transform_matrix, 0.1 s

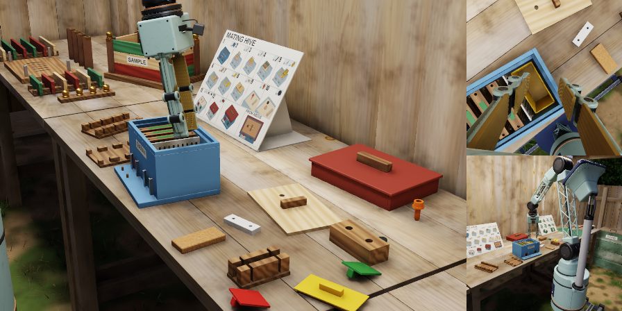R 378 -418 181, -4 -21 -98, -98 -17 8, 58. Base. Camera -807 -1092 634, 84 39 -37, 42 -91 0
matrix: 0.185 -0.982 -0.042 0.378 -0.962 -0.172 -0.212 -0.418 0.201 0.079 -0.976 0.181; gripper: 0.058
base: 0.000 0.000 0.000

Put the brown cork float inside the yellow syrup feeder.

matrix: 0.025 -0.996 -0.083 0.368 -0.966 -0.003 -0.259 -0.431 0.257 0.086 -0.962 0.180
